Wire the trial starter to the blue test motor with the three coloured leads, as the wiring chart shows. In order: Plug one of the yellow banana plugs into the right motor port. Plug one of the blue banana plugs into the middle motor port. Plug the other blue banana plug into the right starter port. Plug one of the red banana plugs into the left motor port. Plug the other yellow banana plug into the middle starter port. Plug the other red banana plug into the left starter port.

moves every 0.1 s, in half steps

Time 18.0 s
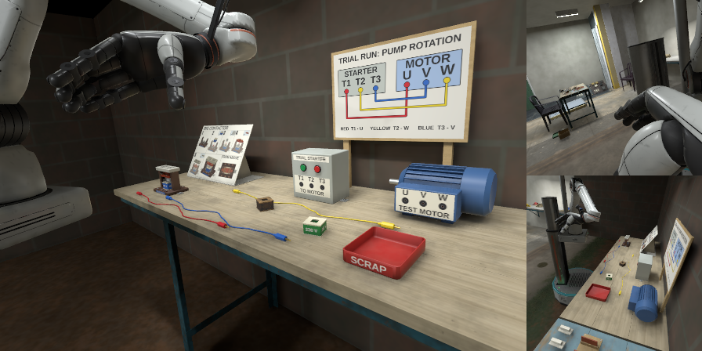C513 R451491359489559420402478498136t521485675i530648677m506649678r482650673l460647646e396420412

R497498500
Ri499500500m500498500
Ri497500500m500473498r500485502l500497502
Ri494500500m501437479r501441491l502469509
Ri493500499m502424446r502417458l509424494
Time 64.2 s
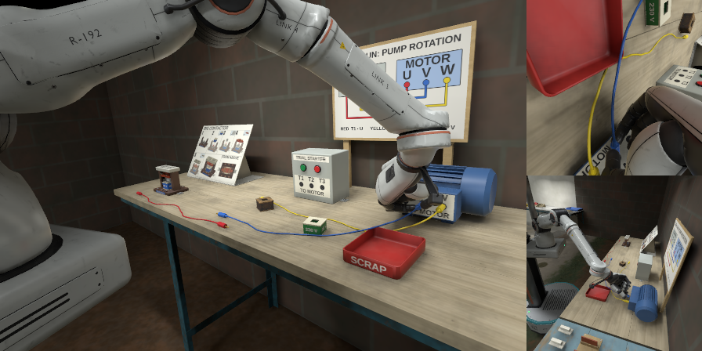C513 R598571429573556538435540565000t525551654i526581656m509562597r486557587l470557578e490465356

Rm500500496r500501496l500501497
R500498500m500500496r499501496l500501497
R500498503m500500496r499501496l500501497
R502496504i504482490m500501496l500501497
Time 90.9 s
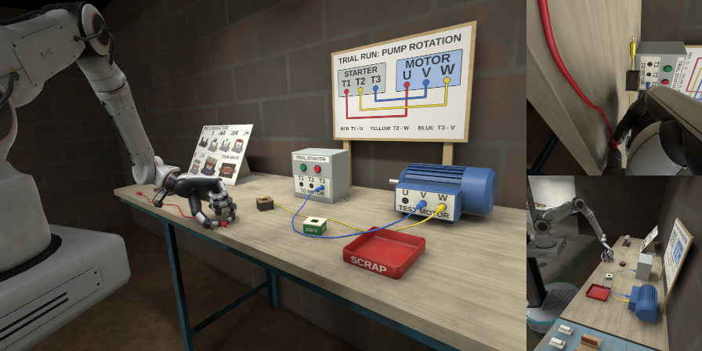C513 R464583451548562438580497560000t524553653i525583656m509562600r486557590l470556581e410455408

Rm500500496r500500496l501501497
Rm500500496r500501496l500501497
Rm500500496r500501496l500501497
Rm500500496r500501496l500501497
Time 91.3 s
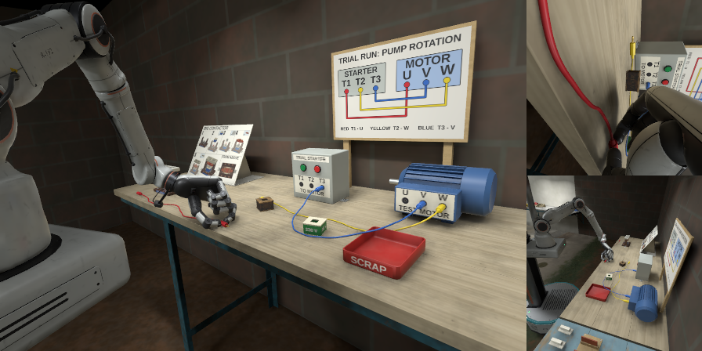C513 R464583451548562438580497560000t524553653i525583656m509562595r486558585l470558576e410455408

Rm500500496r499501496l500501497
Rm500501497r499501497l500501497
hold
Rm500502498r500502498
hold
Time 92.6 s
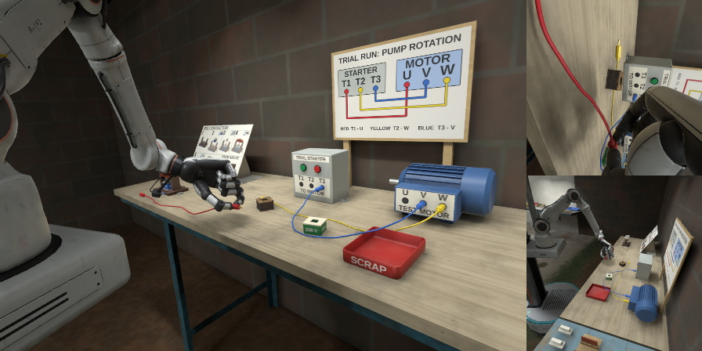C513 R477568447563558448562503578000t524553654i526582657m509564589r485561579l469559572e415439398

R566468476492466501500t501511495i502488494
R570472474490464500500
R572476473490466500500t502512495i503487494
R572480473492466501500
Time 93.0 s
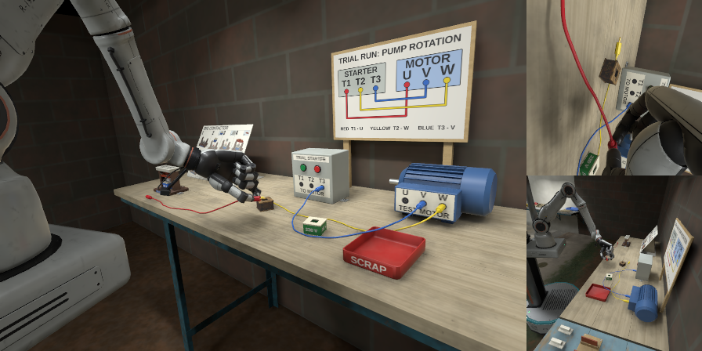C513 R493562442574554461540511591000t524553654i526582657m509564589r485561579l469559572e423430387

R575482473492466501500
R578484470492464501500
R579488471493466502500
R579490471493466502500
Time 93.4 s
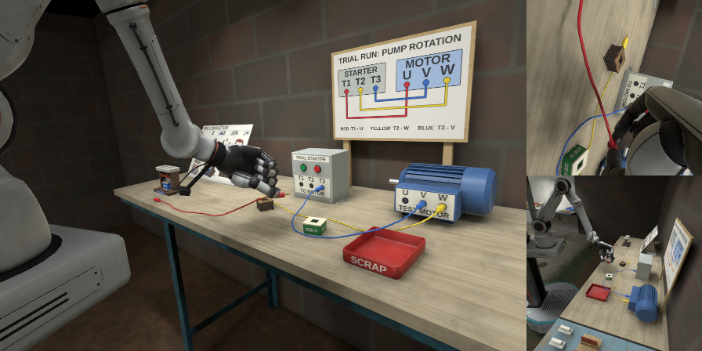C513 R510559437582553478515518597000t524553654i527582657m509564589r485561579l469559572e433424377

R578492473493468502500
R577496474493468502500
R574496477494470501500
R570498479494474501500
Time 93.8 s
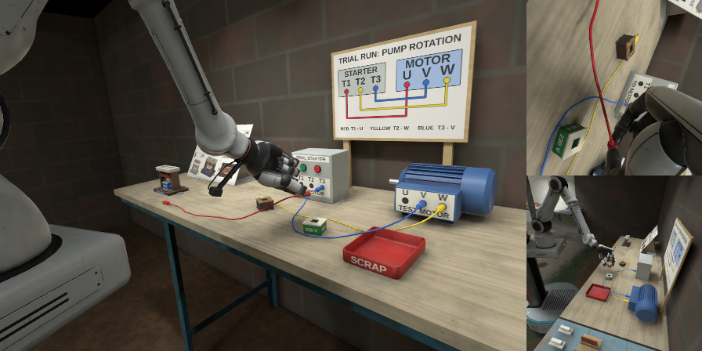C513 R524558433585552492494524597000t524553654i527582657m509564589r485561579l469559572e443422368

R569500481494474501500
R566502481494474501500
R566502481496476502500
R567504484495476503500
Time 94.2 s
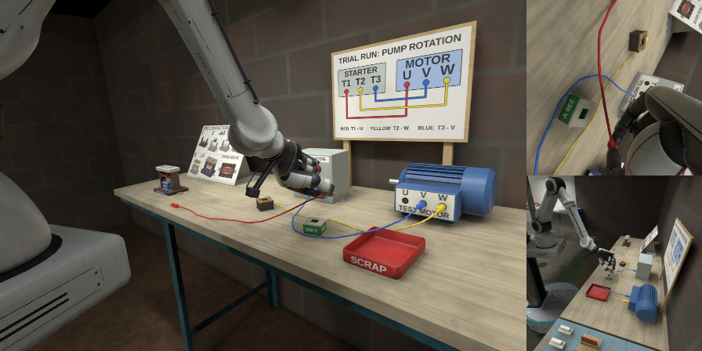C513 R540559429585553508474529592000t524553654i527582657m509564589r485561579l469559572e452424362

R568506485493476502500
R568506485494476501500
R567508487494476501500
R572510490494476501500
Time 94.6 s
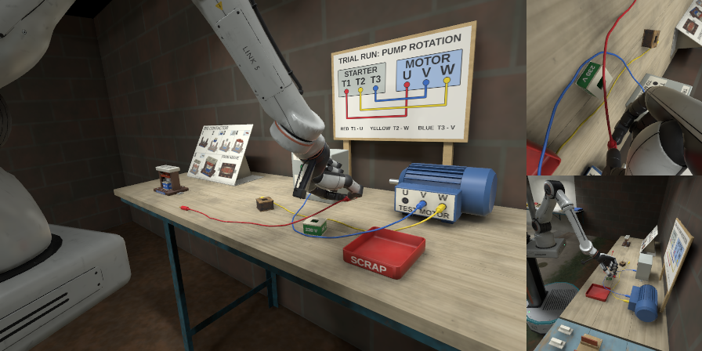C513 R555561427582554520458533584000t524553654i527582657m509564589r485561579l469559572e462429358

R575514493493474502500
R581518495492472501500
R588522501492472501500
R588528509492474501500
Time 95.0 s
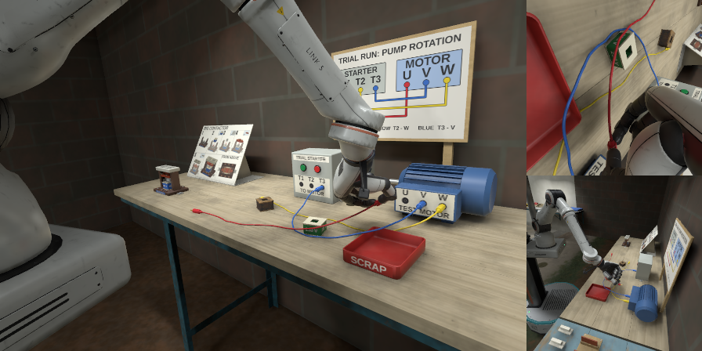C513 R574566428576556533441538571000t524553654i527582657m509564589r485561579l469559572e475440356

R572528516494478501500
R552522521497486500500
R532512521
R516506515500500497500
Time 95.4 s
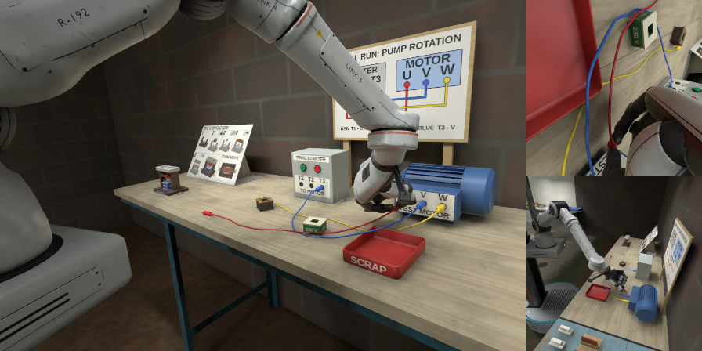C513 R585571432572557539435539565000t524553654i527582657m509564589r485561579l469559572e484454358

R505500507
R499498502t502510496i501488493
Rt501506498i500492496m500500499r500501499
Rt501504499i500494497
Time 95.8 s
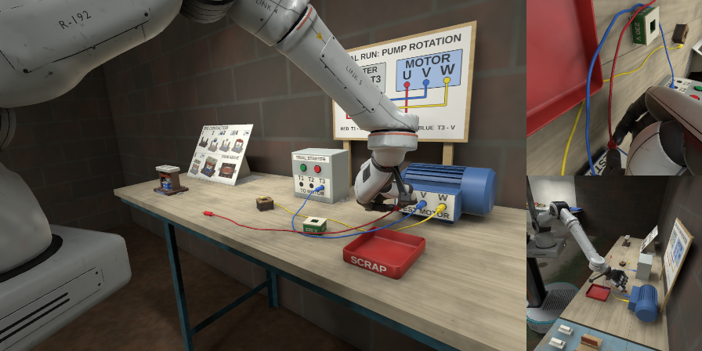C513 R585571433573557538435539565000t524552654i526582657m509564589r485561579l469559572e485455358

hold
Rt501505498
R494496501
hold
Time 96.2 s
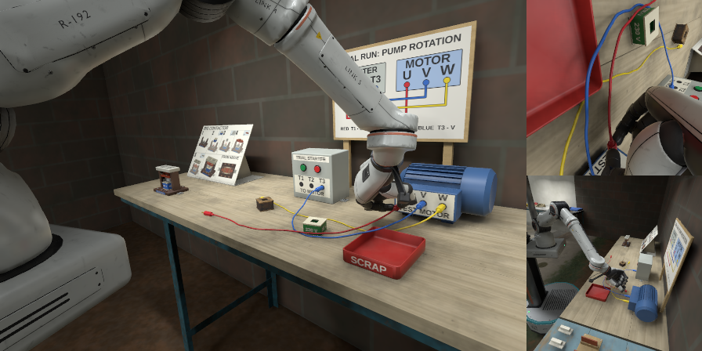C513 R585571433573557538435539565000t525552655i526582657m509564588r486561579l469559572e485455358

hold
hold
hold
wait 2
R506494505
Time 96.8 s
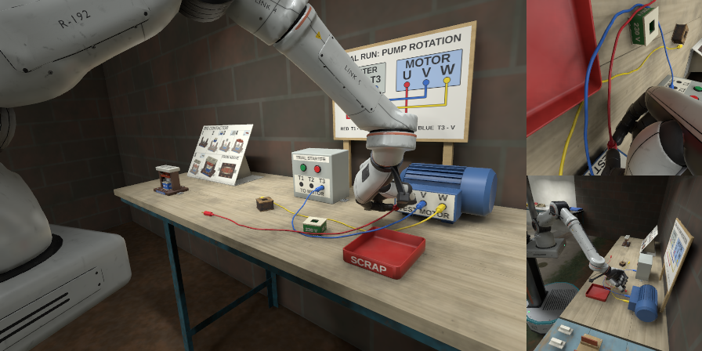C513 R585571433573557538435539565000t525552655i526582657m509564588r486561579l469559572e485455358

R514492511
R510492510
hold
hold
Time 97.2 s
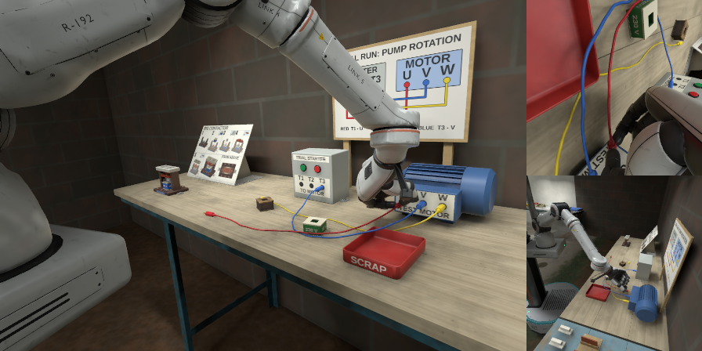C513 R587570435573557538435539565000t525552655i526582657m509564588r486561579l469559572e485457359

hold
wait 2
R500498500
R502498501500502500500
R502498501
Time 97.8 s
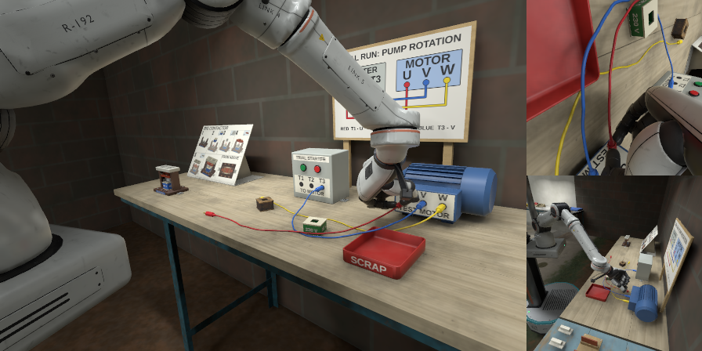C513 R588570435573557538436539566000t525552655i526582657m509564588r486561579l469559572e485457359

R500498503
R502498504
R502498504
R502496501
